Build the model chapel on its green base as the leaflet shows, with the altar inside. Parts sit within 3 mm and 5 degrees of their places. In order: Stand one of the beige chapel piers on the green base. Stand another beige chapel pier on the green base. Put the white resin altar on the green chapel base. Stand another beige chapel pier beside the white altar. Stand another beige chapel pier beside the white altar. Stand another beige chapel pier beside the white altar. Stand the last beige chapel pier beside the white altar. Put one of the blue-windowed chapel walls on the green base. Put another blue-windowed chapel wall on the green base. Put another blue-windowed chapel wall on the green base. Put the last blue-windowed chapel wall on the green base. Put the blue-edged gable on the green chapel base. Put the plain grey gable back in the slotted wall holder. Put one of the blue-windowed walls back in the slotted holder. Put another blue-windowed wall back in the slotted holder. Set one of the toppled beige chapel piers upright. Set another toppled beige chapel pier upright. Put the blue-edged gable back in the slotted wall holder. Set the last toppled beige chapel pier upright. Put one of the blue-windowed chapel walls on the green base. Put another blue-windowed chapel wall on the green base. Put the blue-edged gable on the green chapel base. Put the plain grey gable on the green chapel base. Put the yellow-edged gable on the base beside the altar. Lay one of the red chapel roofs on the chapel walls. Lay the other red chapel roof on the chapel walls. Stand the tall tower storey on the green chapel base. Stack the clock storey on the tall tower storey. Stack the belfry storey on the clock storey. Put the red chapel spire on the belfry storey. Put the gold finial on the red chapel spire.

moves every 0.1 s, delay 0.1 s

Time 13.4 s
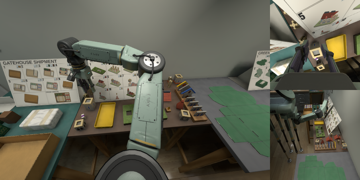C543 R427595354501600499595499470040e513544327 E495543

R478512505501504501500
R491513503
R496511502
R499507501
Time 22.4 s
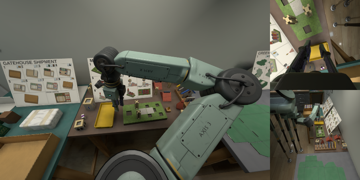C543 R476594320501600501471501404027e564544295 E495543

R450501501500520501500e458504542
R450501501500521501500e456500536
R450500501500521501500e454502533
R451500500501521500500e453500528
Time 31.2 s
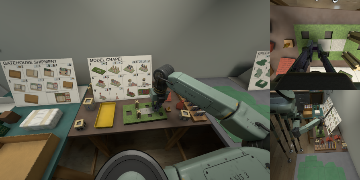C543 R532616332500600500401500487013e586565261 E495543

hold
hold
R500499500
R500494501
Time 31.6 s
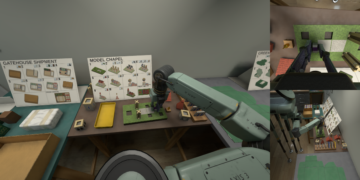C543 R532616332500600500401500487023e586565260 E495543

R500488501500500500517
R501476501
R504468505500501500500
R512469519500507500500
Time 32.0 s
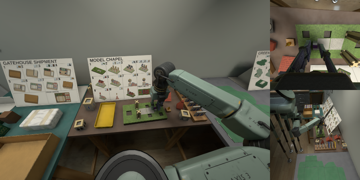C543 R532611332500600500401500487030e586562260 E495543

R521477532500514500500
R527484541500518500500
R530487544500519499500
R530488546500519499500
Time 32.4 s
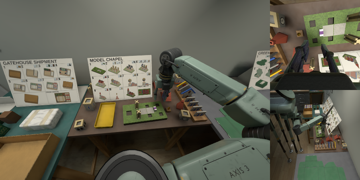C543 R540601343500600499400500503040e583556266 E495543

R530488545501519499500
R530488545501519499500
R530488545501519499500
R530488546501519499500
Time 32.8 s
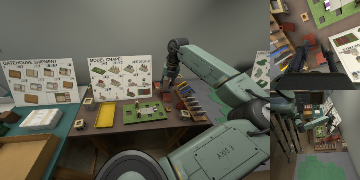C543 R552595362500600499405500530040e578552278 E495543

R530489545501518499500
R528492542501518499500
R526497539501518499500
R523510534501516499500
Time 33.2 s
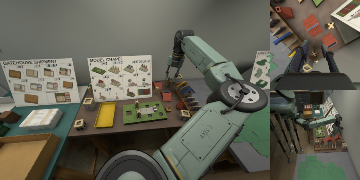C543 R564591380499600499416500554040e569551293 E495543

R520521529501512499500
R514524520501508499500
R508520512501505498500
R504514505
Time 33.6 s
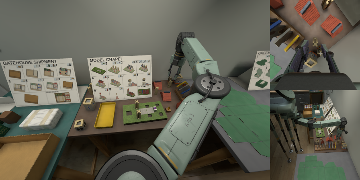C543 R572596392499600499427500568040e561555304 E495543

R502510502
R501506501
R500504500
hold
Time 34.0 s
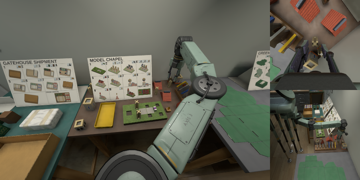C543 R573601393500600500428500570040e562557305 E495543

R500502500
hold
hold
hold
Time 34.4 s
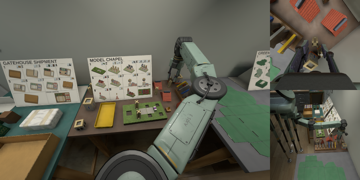C543 R573602393500600500428500570040e562557305 E495543

R500503500
R500508500
R501516500
R500520500
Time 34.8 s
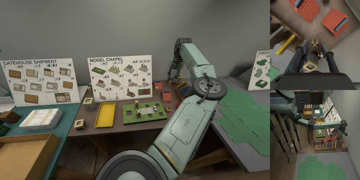C543 R573604393500600500428500570040e562558305 E495543

R500519500
R500513500
R500508500
R500504500
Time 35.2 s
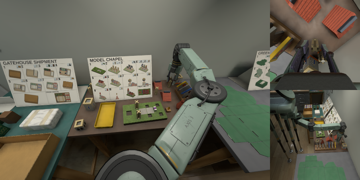C543 R573611393500600500428500570040e564561304 E495543

hold
R500500500500500500460
hold
hold
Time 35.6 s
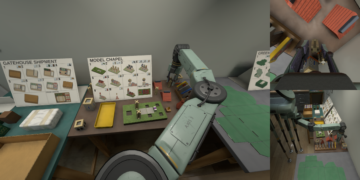C543 R573611393500600500428500570036e564562304 E495543

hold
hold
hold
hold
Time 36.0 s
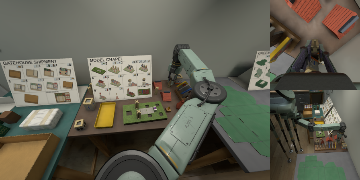C543 R573611393500600500428500570021e564562304 E495543

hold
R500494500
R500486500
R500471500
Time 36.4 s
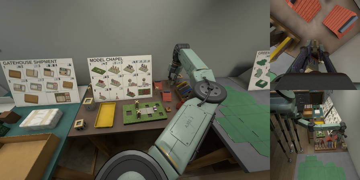C543 R573611393500600500428500570021e564561304 E495543

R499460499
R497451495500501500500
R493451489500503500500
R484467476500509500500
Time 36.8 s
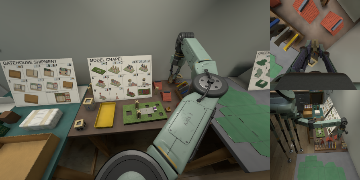C543 R572593392500600500429500570022e561554305 E495543

R474489462500515501500
R469501454500518501500
R467505450499519501500e527496455
R467506451499518501500
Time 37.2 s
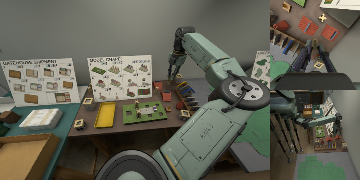C543 R562588376501600501445500584021e569548290 E495543

R466507450499518502500
R467505451499517502500
R467506451499517501500
R469507454498518501500e508495470
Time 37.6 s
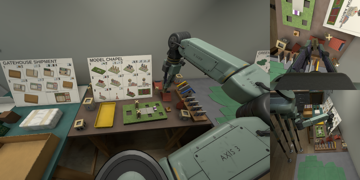C543 R548590356501600501467499594021e577545273 E495543

R472510459498517501500e511509477
R481518473499511501500e511518488
R490525486499505501500
R496524495
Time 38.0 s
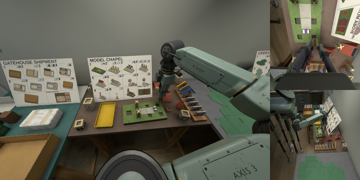C543 R539596342501600500486500599021e580547264 E495543

R498517499
R500511500
R500507500
R500505500
